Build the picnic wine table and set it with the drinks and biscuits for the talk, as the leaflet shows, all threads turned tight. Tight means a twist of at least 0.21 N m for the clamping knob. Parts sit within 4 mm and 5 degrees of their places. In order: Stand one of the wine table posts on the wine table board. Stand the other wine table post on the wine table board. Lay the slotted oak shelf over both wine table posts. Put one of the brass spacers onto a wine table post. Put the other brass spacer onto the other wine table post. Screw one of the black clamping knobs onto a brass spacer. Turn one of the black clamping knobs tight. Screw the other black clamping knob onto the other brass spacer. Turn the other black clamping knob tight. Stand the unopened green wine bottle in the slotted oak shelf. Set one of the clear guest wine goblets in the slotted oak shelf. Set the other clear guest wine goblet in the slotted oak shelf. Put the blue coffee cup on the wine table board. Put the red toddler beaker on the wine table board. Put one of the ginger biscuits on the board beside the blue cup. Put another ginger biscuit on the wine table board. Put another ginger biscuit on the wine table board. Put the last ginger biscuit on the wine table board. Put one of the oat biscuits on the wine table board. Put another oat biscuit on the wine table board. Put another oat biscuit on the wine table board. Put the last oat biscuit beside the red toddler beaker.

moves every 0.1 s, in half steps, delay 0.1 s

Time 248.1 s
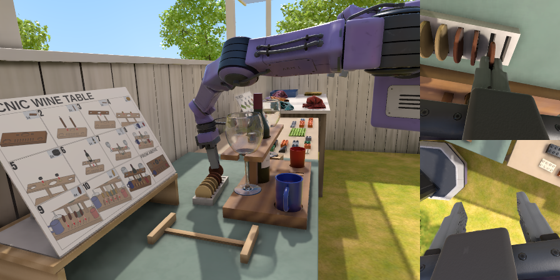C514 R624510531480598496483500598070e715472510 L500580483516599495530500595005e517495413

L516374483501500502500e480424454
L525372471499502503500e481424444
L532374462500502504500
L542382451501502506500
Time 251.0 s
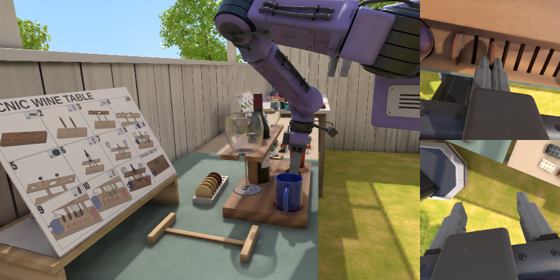C514 R624510531480598496483500598070e715472510 L560579452488599505536500593005e517472407

L500508500
L500512500
L500514500
L500514500
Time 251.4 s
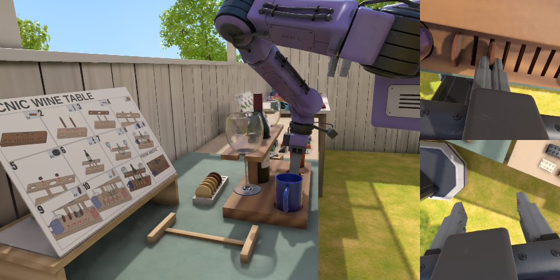C514 R624510531480598496483500598070e715472510 L560580452488599505536500593005e517473408

L500514500
L500514500
L500514500
L500514500
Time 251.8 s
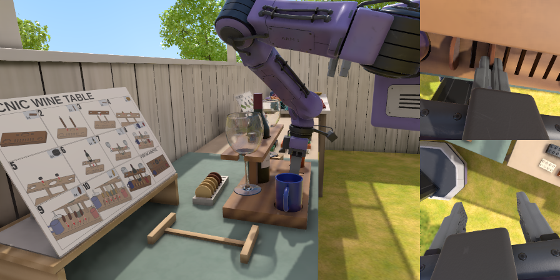C514 R624510531480598496483500598070e715472510 L560583453488599505536500593005e517474409

L500514500
L500514500
L500512500
hold
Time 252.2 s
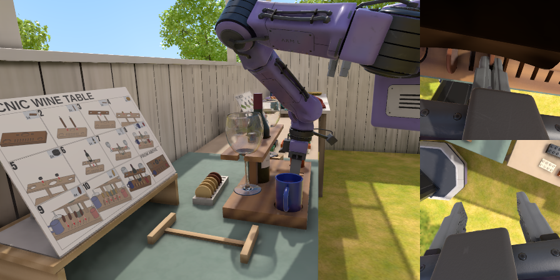C514 R624510531480598496483500598070e715472510 L560585453488599505536500593005e517476410

hold
L500500500
hold
hold
hold
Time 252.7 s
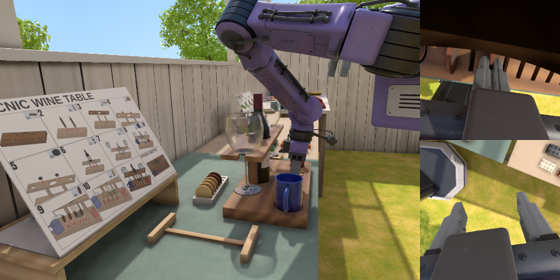C514 R624510531480598496483500598070e715472510 L560585453488599505536500593005e517476410

hold
hold
L500500500500500500510
L500500500500500500509
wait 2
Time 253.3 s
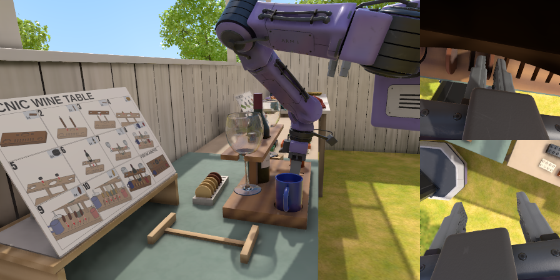C514 R624510531480598496483500598070e715472510 L560585453488599505536500593014e517476410

L500488500
L500466500
L497438499
L495408498e497442456
L488388495499498498500e492436434
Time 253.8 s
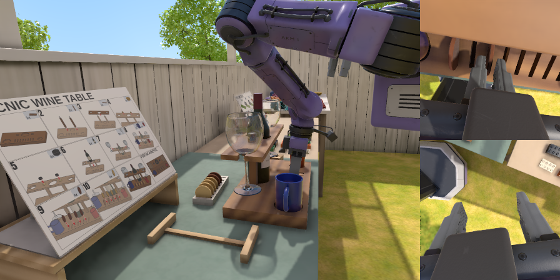C514 R624510531480598496483500598070e715472510 L560581453488599505536500593014e517472408

L480376492500498496500e490438414
L465376489498498492500e486450397
L450380486499498489500
L434390488499498485500
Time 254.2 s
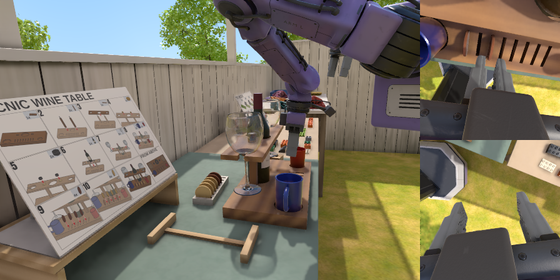C514 R624510531480598496483501598070e715472510 L557561452490599505535499594014e516462395

L417404492500498484500
L401422501500496482500e487516403
L388444515499496485500e487526437
L379464528497498486500e489528474
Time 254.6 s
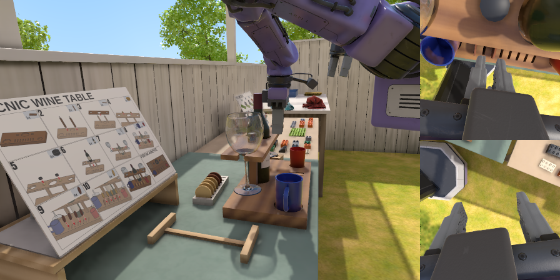C514 R624510531480598496483500598070e715472510 L545544450499600505534496594014e513460375

L377486541494498489500e490524507
L380506551494498489500e491522534
L386524559494498492500e492524557
L394540566494498492500e493530576
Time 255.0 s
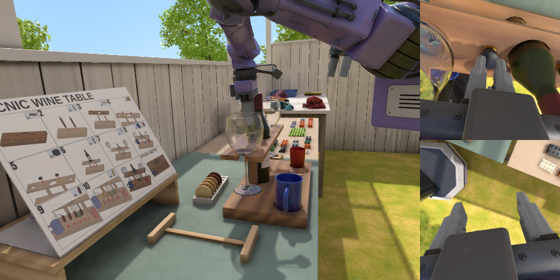C514 R624510531480598496483500598070e715472510 L522541457508600502532495595014e511466376

L404556570494498492500e496538590
L415574570494498492500e501548599
L428588568492498493500e507560605
L443602560493500495500e511570601
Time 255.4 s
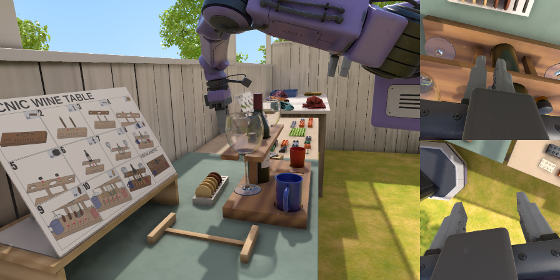C514 R624510531480598496483500598070e715472510 L508548467513599498531498595014e511471388

L457614548495500496500e513576584
L471614534e513574566
L482600521500498500500e511564546
L492572511
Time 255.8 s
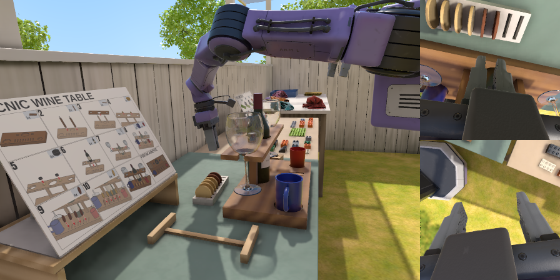C514 R624510531480598496483500598070e715472510 L499568476517598494531500595014e513485405

L498542505
hold
L500504500
hold
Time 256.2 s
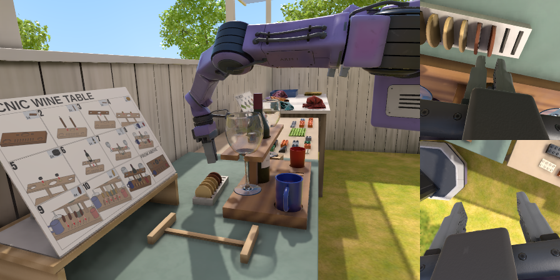C514 R624510531480598496483500598070e715472510 L498575477516598495530500595014e514488407

hold
L503522501500502500500
L503546501
L504562500
